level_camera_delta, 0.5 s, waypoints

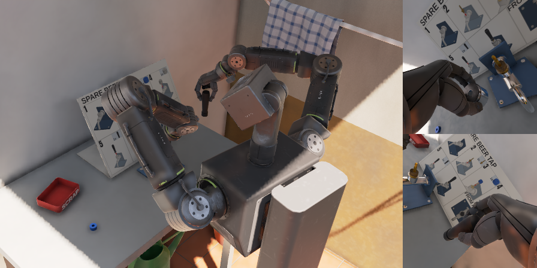R 75 910 1427, 0 100 0, -97 0 23, 20, tips 13 22 104, 20 56 105, 4 55 105, -8 36 47, -18 35 43. L -76 984 1196, -1 100 0, 87 1 -49, 32, tips 12 -16 105, 20 -60 105, 5 -61 105, -9 -36 47, -18 -35 43. Base. Camera 1130, 4 60 80, 100 -6 0

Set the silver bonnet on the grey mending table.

R499500500500500500485t501512497i499495499m500494498r500500501l501500501 L437597482500544499484t501486497i499507499m500507498r500500500l500500500 B500500500
